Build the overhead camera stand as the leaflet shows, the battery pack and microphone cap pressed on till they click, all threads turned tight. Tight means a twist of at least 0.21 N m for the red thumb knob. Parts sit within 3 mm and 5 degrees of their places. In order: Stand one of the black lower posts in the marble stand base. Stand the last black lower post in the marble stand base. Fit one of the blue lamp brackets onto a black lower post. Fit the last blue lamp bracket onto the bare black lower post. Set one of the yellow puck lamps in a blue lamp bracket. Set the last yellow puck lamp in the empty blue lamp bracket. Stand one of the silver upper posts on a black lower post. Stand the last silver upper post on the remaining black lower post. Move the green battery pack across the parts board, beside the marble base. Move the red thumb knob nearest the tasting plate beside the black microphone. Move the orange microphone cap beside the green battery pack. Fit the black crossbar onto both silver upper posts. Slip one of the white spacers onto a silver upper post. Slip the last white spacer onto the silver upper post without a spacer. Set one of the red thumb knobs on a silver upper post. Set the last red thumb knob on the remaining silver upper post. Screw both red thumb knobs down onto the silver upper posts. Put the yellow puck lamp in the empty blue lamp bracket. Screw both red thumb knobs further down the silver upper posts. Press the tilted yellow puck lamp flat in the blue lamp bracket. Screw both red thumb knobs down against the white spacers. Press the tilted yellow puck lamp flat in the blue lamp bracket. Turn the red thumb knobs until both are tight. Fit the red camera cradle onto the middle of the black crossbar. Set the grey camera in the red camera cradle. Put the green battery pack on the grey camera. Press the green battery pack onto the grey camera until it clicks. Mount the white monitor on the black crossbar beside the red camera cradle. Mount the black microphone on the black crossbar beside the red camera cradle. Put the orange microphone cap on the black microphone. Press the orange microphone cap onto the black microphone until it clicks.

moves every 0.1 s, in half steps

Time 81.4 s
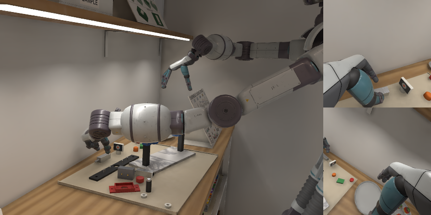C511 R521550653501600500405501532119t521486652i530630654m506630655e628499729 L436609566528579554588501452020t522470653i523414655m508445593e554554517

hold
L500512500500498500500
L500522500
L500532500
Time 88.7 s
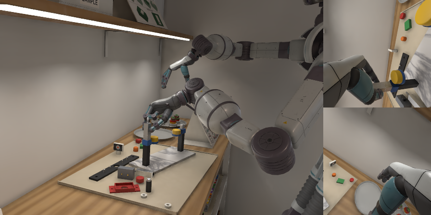C511 R521550653501600500405501532119t521486652i530630654m506630654e628499729 L487580555451565442580506440006t522461653i524424655m509445579e586574474

Ri494500500m500450485
Ri493500499m502434457
Ri495500499m503448443
Rm503477457
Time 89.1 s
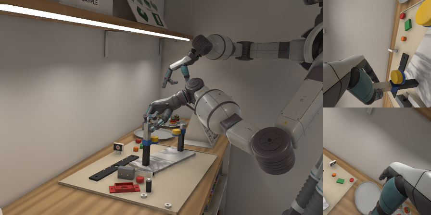C511 R521550653501600500405501532088t521486652i523629653m507560613e628499729 L487580555451565442580506440006t522461653i524424655m509445579e586574474

hold
Rm500499494
hold
hold
hold
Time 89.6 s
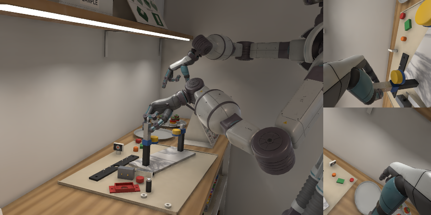C511 R521550653501600500405501532085t521486652i522629653m508555593e628499729 L487580555451565442580506440006t522461653i524424655m509445579e586574474

hold
hold
hold
L500502502498500500500t503482494i503518494
